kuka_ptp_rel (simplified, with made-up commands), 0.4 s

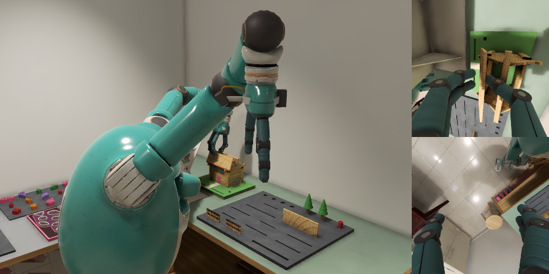R joints 143 16 84 86 49 115 3, 307 -437 525, 0 0 -100, 0 100 0, 126, tips 0 -75 146, 12 74 147, -12 74 147. L joints 83 104 -103 58 -56 92 4, 266 684 164, -23 -21 -95, 74 60 -31, 16, tips 0 17 146, 12 -16 146, -12 -16 146. Torso joints 473. Base. Camera 200 -1184 789, 1 96 -28, 100 -1 0

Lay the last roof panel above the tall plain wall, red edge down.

L: PTP_REL {A1 0.82, A2 5.70, A3 1.31, A4 9.28, A5 -3.04, A6 -7.96, A7 3.71}
L: GRIP(16.3)
